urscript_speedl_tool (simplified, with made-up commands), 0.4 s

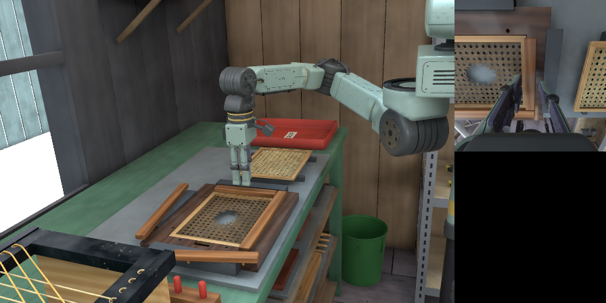R 13 420 1023, 0 100 0, 39 0 92, 32. Base. Camera 505, -2 32 95, 100 8 0

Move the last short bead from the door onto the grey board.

speedl(in_tool([0.001, 0.000, 0.062, -0.02, 0.00, 0.00]), a=5)
rq_move(187)
set_base([0.000, 0.000, 0.000])
